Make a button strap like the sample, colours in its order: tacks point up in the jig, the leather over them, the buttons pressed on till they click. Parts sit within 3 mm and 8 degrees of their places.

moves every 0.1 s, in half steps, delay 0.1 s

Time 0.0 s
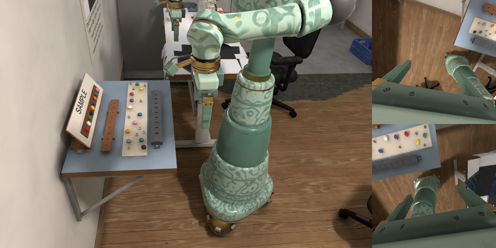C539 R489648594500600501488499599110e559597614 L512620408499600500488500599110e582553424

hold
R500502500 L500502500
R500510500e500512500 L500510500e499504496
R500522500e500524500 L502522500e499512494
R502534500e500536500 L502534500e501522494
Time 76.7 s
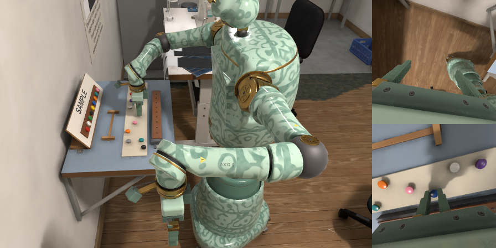C539 R452710523500600500491500600019e476656591 L494667358500600500488500599110e567615365

R548456530e511476538
R566474539
R566492539
R552502531
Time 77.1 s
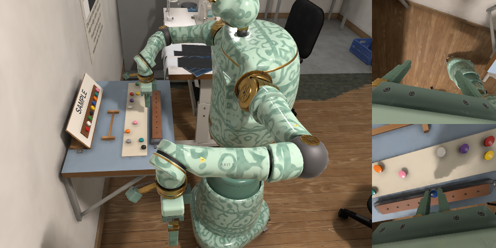C539 R463702529499600500491500600019e478651598 L494667358500600500488500599110e567615365

R532502518
R513502508
R504500502
hold
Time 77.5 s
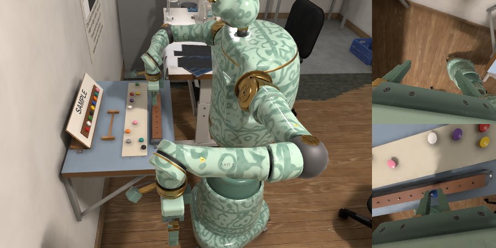C539 R468703532500600500491500600019e481650603 L494667358500600500488500599110e567615365

hold
R508508501
R514518502
R510520501
R504518501
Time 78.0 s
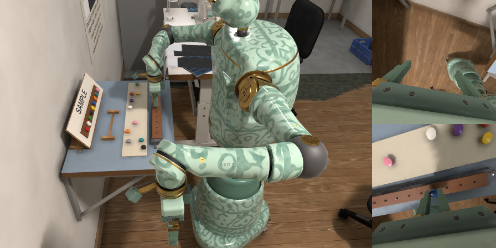C539 R470705533500600500491500600019e481651604 L494667358500600500488500599110e567615365

R502518500
R502518500
R500518500
R500522500
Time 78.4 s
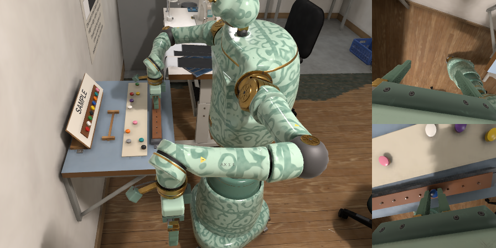C539 R470708533500600500491500600019e482653604 L495667358500600500488500599110e567615365

R500524500
hold
hold
R502520502
